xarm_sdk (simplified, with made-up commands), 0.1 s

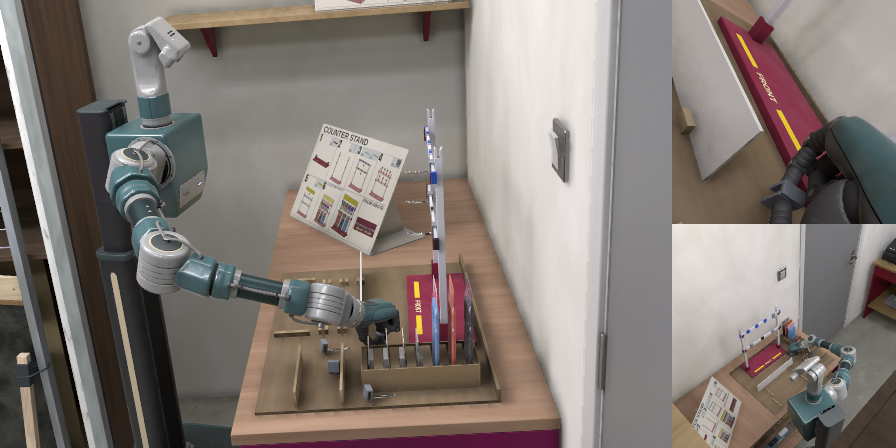R 640 -229 26, 20 24 -95, 45 84 31, 2, tips 18 34 106, 18 57 107, 6 45 63, -10 43 56, -22 41 51. Base. Camera 1059 -1730 903, -30 88 -36, 95 29 -8
arm.set_servo_cartesian([640.2, -229.1, 26.4, 161.9, 3.6, 150.7])
arm.set_gripper_position(18)
arm.move_thumb(17.7, 34.2, 105.9)
arm.move_index(18.5, 57.3, 107.4)
arm.move_middle(6.5, 45.1, 62.7)
arm.move_ring(-9.9, 43.0, 55.7)
arm.move_little(-21.8, 41.3, 50.7)
base.move(0.0, 0.0, 0.0)

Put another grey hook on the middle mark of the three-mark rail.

arm.set_servo_cartesian([638.0, -222.4, 64.8, 164.7, 3.6, 148.4])
arm.set_gripper_position(0)
arm.move_thumb(17.5, 40.9, 102.8)
arm.move_index(19.1, 52.0, 104.0)
arm.move_middle(6.5, 44.8, 63.0)
arm.move_ring(-10.2, 42.5, 55.8)
arm.move_little(-21.2, 40.9, 51.1)
base.move(0.0, 0.1, 0.0)
